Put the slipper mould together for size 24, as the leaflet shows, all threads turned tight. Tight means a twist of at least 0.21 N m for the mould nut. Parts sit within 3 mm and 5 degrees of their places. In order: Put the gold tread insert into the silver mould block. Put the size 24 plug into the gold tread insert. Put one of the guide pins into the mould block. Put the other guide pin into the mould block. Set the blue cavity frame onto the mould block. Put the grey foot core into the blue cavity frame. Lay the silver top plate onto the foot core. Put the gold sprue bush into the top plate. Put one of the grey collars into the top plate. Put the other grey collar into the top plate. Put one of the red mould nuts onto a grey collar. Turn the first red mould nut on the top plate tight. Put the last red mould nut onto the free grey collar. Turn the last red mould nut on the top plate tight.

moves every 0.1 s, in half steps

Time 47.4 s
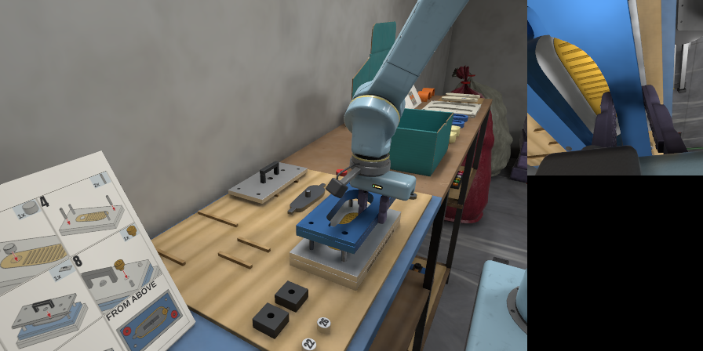C524 R545590398500600504580503440027e583470372

hold
R502496502
R500496502
hold
R498496500
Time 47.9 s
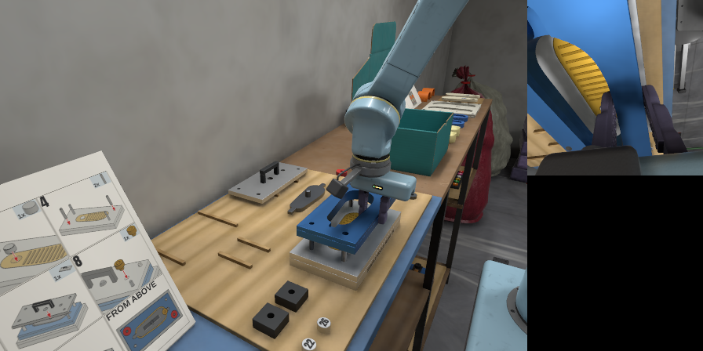C524 R546591398500600504580502440026e583470372

R498500500
R498504500
R500506500
R500506500
R500504500
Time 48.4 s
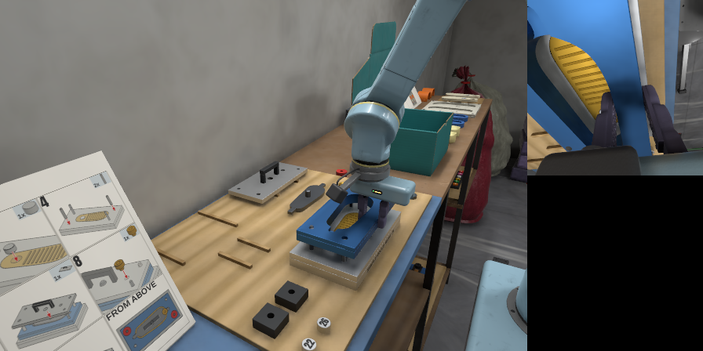C524 R546593398500600504580502440027e581471374

R500504500
R500506500
R500506498
R500504498
R500504500
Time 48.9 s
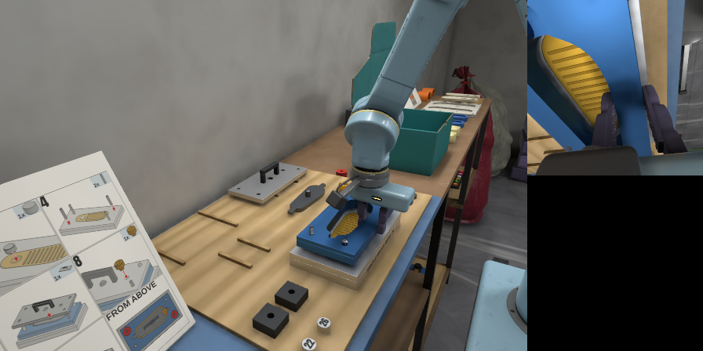C524 R546596398500600504580502440026e578473376

R500504500
R500504500
R500504500
R500502500
hold
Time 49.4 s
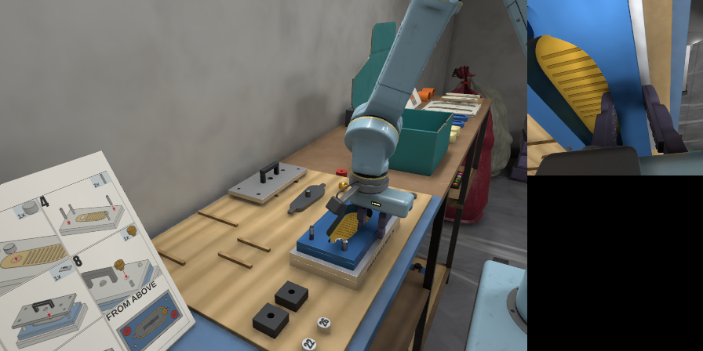C524 R546599398500600504580502440027e576474377

hold
R500494500
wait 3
R500500500500500500510
R500500500500500500509
hold
hold
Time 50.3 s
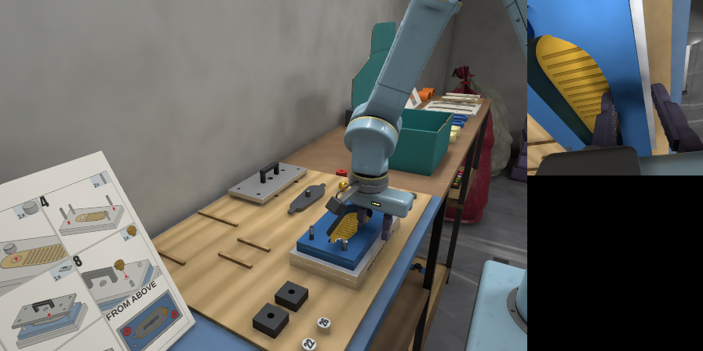C524 R546599398500600504580502440036e576474377

R500500500
R498498502
R496490502
R498474502
R498462504
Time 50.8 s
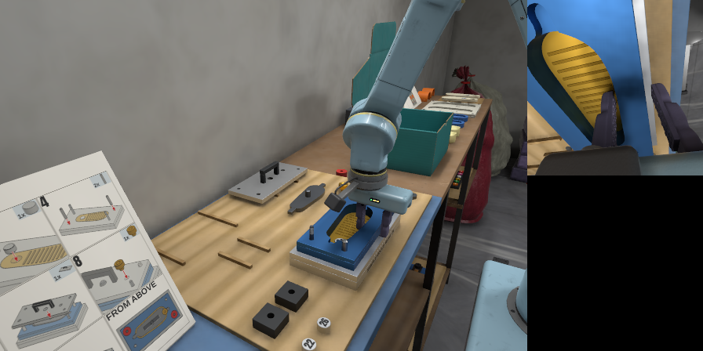C524 R545596398500600504580502440036e578473376

R493454516
R484454533
R472462558498498500500
R463472578498498500490
R458480589498498500500
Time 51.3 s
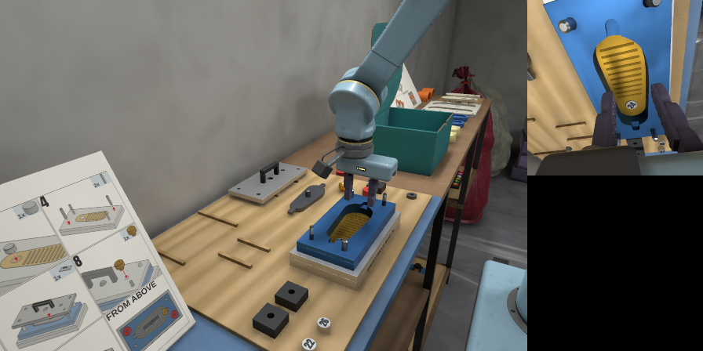C524 R540586411500600503580502441034e582472377

R458484589498498502500
R458488591
R458498589498500500500
R460518586498498500500e472544568
R463534582
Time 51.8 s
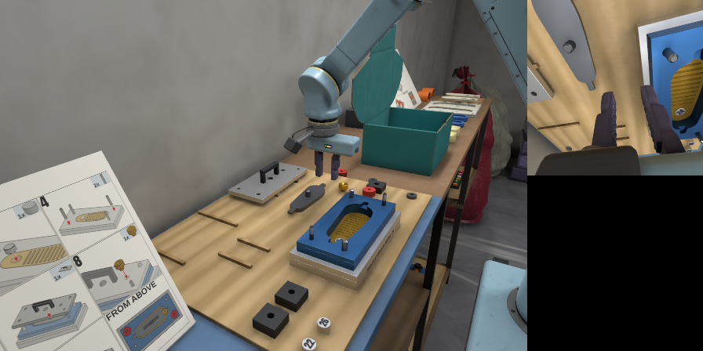C524 R529585435500600501581500442026e575481392

R467538574
R470536562498500500500
R479528547
R486518531
R493506512
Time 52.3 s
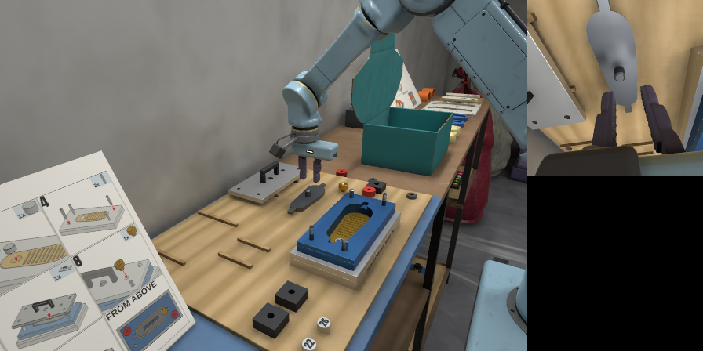C524 R523593450500600499581499442026e569492405

hold
hold
R500512500
R500526500
R502536500
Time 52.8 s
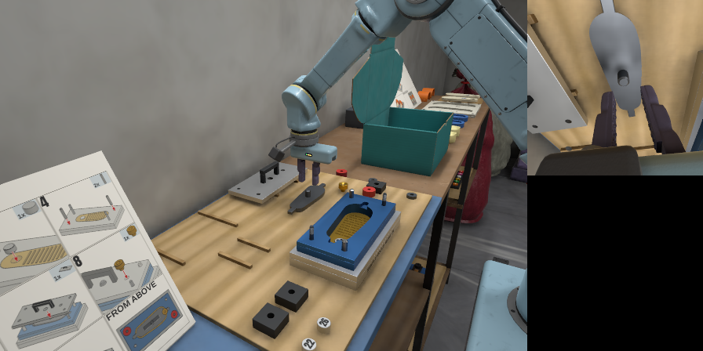C524 R522595450500600500581500442026e568494406

R502540500
R500536500
R500526500500500502490
R502514498
R504506496
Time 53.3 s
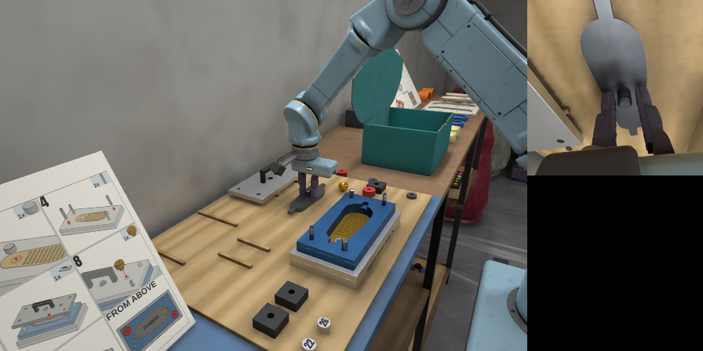C524 R522604450499600500581500442016e566497409

hold
hold
R502500500500500498492
hold
hold
